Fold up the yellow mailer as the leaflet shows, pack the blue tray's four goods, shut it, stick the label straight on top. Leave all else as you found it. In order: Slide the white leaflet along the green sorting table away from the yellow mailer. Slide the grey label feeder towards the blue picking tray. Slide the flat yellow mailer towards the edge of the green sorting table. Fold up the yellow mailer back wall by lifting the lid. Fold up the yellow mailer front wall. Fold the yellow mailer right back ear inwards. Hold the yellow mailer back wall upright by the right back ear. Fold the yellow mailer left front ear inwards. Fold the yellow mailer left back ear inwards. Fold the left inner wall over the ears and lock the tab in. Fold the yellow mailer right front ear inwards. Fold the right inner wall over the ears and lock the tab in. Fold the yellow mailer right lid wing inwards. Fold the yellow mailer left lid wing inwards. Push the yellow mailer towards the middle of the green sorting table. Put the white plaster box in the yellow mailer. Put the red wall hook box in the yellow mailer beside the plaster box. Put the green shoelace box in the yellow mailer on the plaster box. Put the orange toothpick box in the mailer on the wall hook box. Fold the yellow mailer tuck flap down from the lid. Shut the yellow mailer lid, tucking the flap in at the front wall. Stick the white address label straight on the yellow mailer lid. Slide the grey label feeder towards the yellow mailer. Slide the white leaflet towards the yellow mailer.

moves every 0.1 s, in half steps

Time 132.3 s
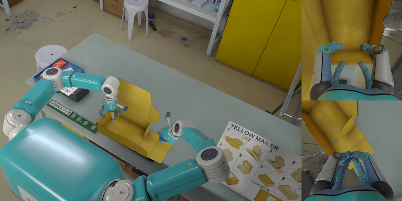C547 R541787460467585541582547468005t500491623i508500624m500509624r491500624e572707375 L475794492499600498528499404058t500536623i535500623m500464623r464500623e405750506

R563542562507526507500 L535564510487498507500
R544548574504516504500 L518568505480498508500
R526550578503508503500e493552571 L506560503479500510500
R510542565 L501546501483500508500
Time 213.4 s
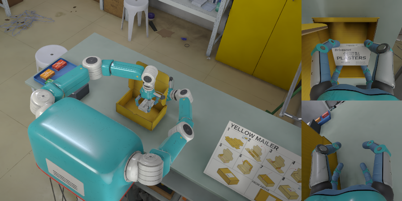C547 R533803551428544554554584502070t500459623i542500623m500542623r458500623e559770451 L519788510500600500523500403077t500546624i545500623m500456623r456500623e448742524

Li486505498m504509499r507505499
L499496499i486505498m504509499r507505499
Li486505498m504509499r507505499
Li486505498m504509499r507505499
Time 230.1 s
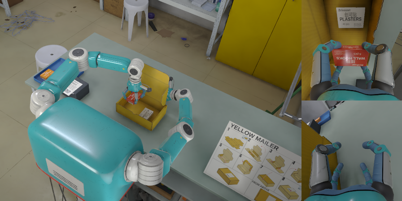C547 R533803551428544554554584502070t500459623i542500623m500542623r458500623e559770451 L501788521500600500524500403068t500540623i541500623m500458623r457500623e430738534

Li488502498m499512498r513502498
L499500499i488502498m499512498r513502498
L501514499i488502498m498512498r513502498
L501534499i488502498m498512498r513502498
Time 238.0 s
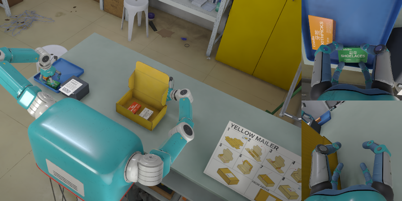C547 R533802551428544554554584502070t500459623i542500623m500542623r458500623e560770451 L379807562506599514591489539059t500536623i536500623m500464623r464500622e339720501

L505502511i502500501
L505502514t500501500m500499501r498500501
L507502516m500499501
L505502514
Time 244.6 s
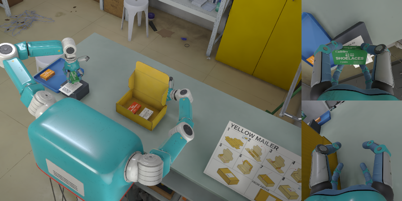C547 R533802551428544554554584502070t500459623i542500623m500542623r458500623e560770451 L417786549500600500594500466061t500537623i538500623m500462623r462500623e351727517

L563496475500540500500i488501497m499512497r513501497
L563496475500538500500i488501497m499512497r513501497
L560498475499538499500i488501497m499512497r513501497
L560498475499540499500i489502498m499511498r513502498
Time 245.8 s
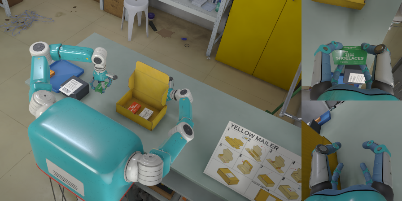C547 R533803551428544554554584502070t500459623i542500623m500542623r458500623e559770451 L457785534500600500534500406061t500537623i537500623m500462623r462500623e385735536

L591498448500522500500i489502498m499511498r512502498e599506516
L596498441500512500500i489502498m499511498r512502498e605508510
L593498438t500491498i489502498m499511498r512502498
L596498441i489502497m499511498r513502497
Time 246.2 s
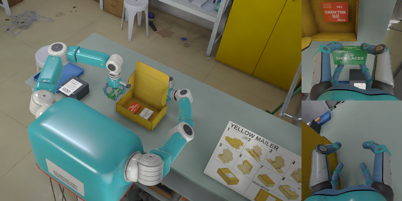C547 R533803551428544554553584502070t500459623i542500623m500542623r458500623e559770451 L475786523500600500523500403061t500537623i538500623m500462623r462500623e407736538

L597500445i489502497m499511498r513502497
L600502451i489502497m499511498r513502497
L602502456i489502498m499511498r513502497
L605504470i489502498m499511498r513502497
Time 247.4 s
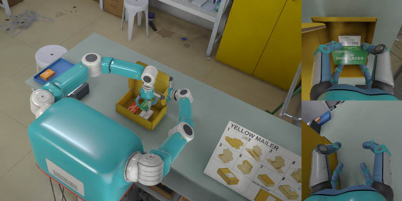C547 R533803551428544554554584502070t500459623i542500623m500542623r458500623e559770451 L518788510500600500524500403061t500537623i538500623m500462623r462500623e448737524

L500510500i489502498m498511498r513502497
L500526500i489502498m498511498r513502497
L501548501i489502498m498511498r513502497
L503564503i489502498m498511498r513502497
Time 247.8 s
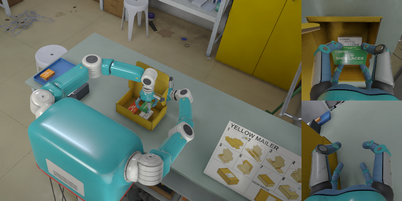C547 R533803551428544554554584502070t500459623i542500623m500542623r458500623e559770451 L519794510500600500524500403061t500537623i538500623m500462623r462500623e448741524

L503558500i489502498m498511498r513502497
L500540500i489502498m498511498r513502497
L500526500i489502498m498511498r513502497
L500520500t500493498i491502498m499508498r510502498
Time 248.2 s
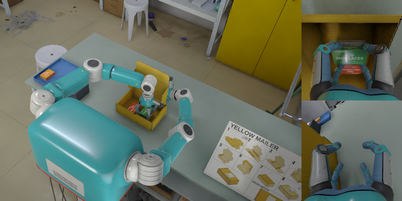C547 R533802551428544554554584502070t500459623i542500623m500542623r458500623e559770451 L519804511500600500524500403061t500537623i538500623m500462623r462500623e448746524

Lt500498500i497501500m500503500r503501500
L499500499t500501500i501500500m500499500r499500500
Lt500502500i502500500m500498500r498500500
Lt500503500i503500500m500497500r497500500
Lt500504500i504500500m500496500r496500500
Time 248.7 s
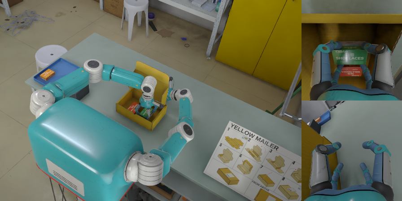C547 R533803551428544554554584502070t500459623i542500623m500542623r458500623e559770451 L519806511500600500524500403066t500540623i540500623m500460623r459500623e448747524

Lt500507500i507500500m500493500r493500500
Lm500495500r495500500
Li503500500r497500500
Lt500501500i501500500
hold
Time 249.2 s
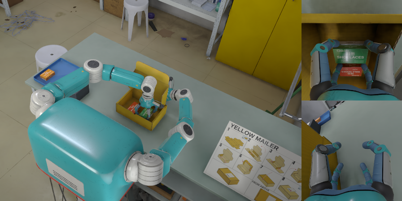C547 R533803551428544554554584502070t500459623i542500623m500542623r458500623e559770451 L519806511500600500524500403079t500546623i546500623m500454623r454500623e448747524

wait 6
L500494497
L500478497
L499458499
L494436497
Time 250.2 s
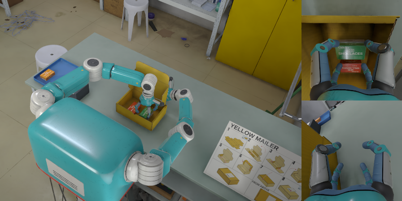C547 R533803551428544554553584502070t500459623i542500623m500542623r458500623e559770451 L519800511500600500524500403079t500546623i546500623m500454623r454500623e448745524

L487426493t500504500i504500500m500496500r496500500
L463438491t500507500i507500500m500493500r493500500
L435460491t500506500
L409476501
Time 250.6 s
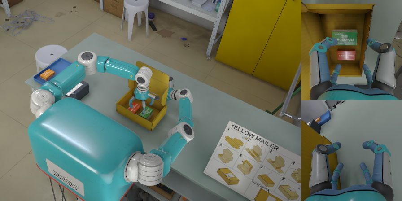C547 R533803551428544554553584502070t500459623i542500623m500542623r458500623e559770451 L509789509500600500524500403091t500552623i552500623m500448623r448500623e442738528

L398484513
L395490527
L396492537
L397494547
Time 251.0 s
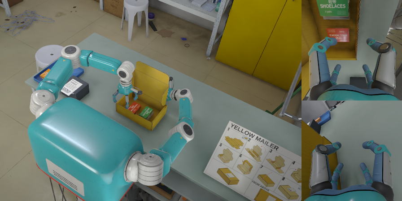C547 R533803551428544554553584502070t500459623i542500623m500542623r458500623e559770451 L487788516500600500524500403092t500553623i553500623m500447623r447500623e420737536

L402494551
L404494557
L406496558
L406498558
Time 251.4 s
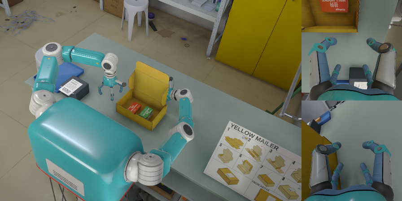C547 R533803551428544554553584502070t500459623i542500623m500542623r458500623e559770451 L467787529500600500524500403092t500553623i553500623m500447623r447500623e397737538

L404498557
L402496554
L400496549
L400496547
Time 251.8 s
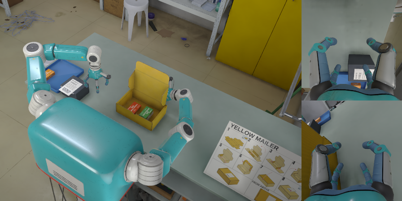C547 R533803551428544554553584502070t500459623i542500623m500542623r458500623e559770451 L446787540500600500524499403092t500553623i553500623m500447623r447500623e376735533

L400496547
L399496548
L399496548
L397498547501500501500
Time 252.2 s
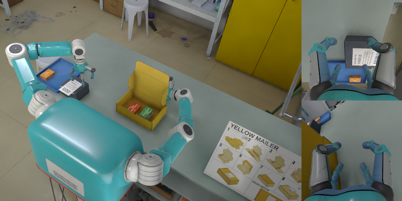C547 R533802551428544554553584502070t500459623i542500623m500542623r458500623e559770451 L424787551500600499524499403092t500553623i553500623m500447623r447500623e359731524

L399496548
L400496547
L400496547500498500500
L397498547
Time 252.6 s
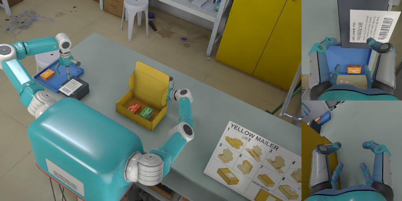C547 R533802551428544554553584502070t500459623i542500623m500542623r458500623e559770451 L403787561500600500525500403092t500553623i553500623m500447623r447500623e349727515

L399500545
L400508547
L403516547
L405528545
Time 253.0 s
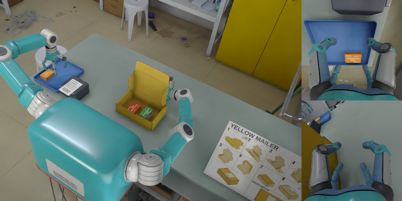C547 R533802551428544554554584502070t500459623i542500623m500542623r458500623e559770451 L384789571501600500525499403092t500553623i553500623m500447623r447500623e345725510

L410536543
L430532534e504508507
L453520523501500501500
L477506511
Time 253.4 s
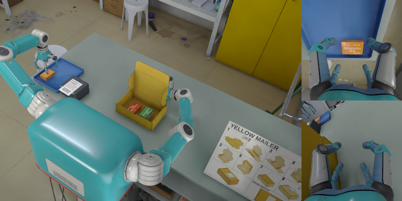C547 R533803551428544554554584502070t500459623i542500623m500542623r458500623e559770451 L368796579500600500525500403092t500553623i553500623m500447623r447500623e345727511

L492502500
hold
hold
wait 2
L500516497t500502500i502500500m500498500r498500500
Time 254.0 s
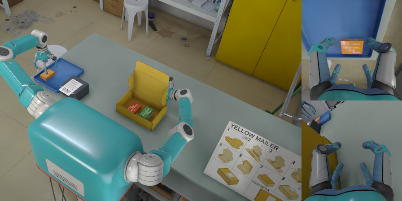C547 R533802551428544554554584502070t500459623i542500623m500542623r458500623e559770451 L368796579500600500525500403092t500553623i553500623m500447623r447500623e345727511

L501536496
L503552494500502500500t500502500i502500500m500498500r498500500
L501558496
L500548497
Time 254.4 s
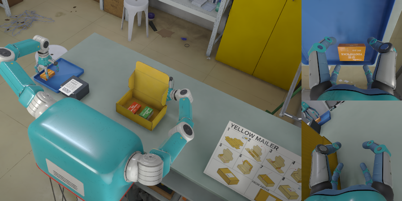C547 R533803551428544554554584502070t500459623i542500623m500542623r458500623e559770451 L369807578500600500524500403096t500555623i554500623m500445623r445500623e345731513

L499534499
L499516499
hold
hold
Lt500494500i496500500m500504500r504500500
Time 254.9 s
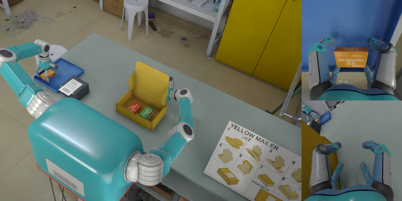C547 R533802551428544554554584502070t500459623i542500623m500542623r458500623e559770451 L369812578500600500524500403096t500555623i555500623m500445623r445500623e346732514

L499498501t500486500i488500500m500511500r512500500
L496498501i488500500m500511500r512500500
Li488500500m500512500r512500500
L496496501i488500500m500512500r512500500
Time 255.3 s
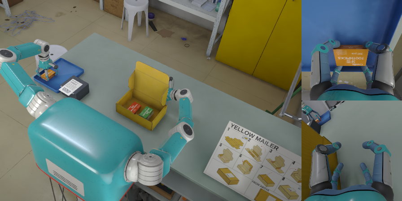C547 R533803551428544554554584502070t500459623i542500623m500542623r458500623e559770451 L368812578500600500524500403073t500542623i543500623m500456623r456500623e346733514

L494496503t500508500i498500500m500502500r502500500
L496496501t500503500i494500499m500505499r506500499
L497496500t500497500i489500498m500509498r509500498
L497498500i486500498m500513498r512500498
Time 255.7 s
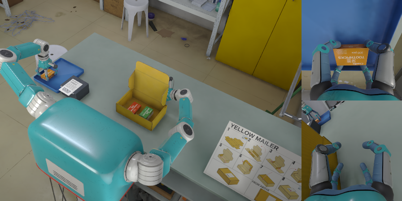C547 R533803551428544554554584502070t500459623i542500623m500542623r458500623e559770451 L367812579500600500524500403074t500546623i542500623m500459623r460500623e346733514

L497496500
L499482499
L500466497m500511498
L514446492
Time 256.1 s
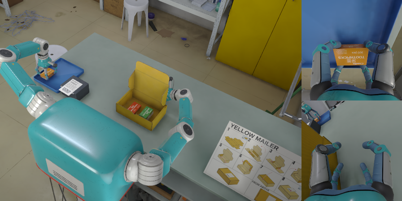C547 R533803551428544554554584502070t500459623i542500623m500542623r458500623e559770451 L367809579500600500524500403072t500545623i542500623m500460623r462500623e346732513

L530430485
L546416478i486500497
L554414473
L570428466
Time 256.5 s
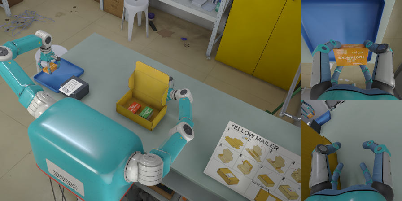C547 R533802551428544554554584502070t500459623i542500623m500542623r458500623e559770451 L376792575500600500524500403072t500545623i542500623m500460623r462500623e345726510

L584448460i487500498
L593470455m501511498
L595488452m501511498
L597496451t500496499m501511498
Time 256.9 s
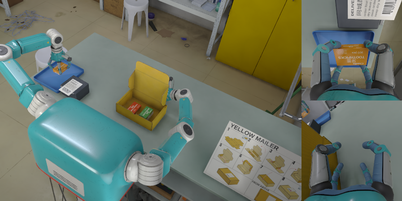C547 R533803551428544554554584502070t500459623i542500623m500542623r458500623e559770451 L395785566499600500524501403072t500545623i542500623m500460623r462500623e346725512

L598498452m501511498e526508530
L598498452m501511498
L598496449499500499500m501511499
L598498449m501511498
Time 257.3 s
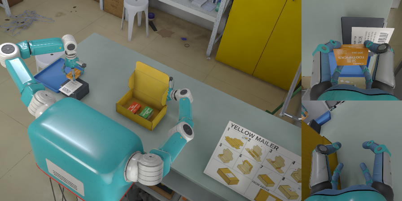C547 R533803551428544554554584502070t500459623i542500623m500542623r458500623e559770451 L416785555500600500524500403072t500545623i542500623m500460623r462500623e353728519

L597498451m501511498
L597498451m501511498
L597496451m501511498
L597496451m501511498e576510541
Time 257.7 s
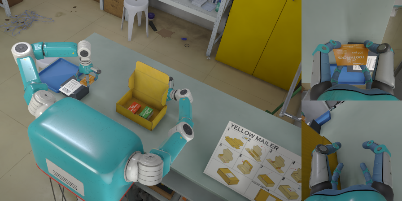C547 R533803551428544554554584502070t500459623i542500623m500542623r458500623e559770451 L435786546500600500524500403072t500545623i542500623m500460623r462500623e367733529

L598498449m501511498
L597496448m502511498
L596496446499502499500m502511498
L594496445m502511498
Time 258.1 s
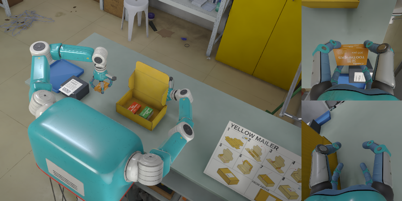C547 R533803551428544554554584502070t500459623i542500623m500542623r458500623e559770451 L458785534500600500523500403072t500545623i542500623m500460623r462500623e386735536

L591498442m502511498
L591498439m502511498
L591498439m502511498
L593500446m502511498
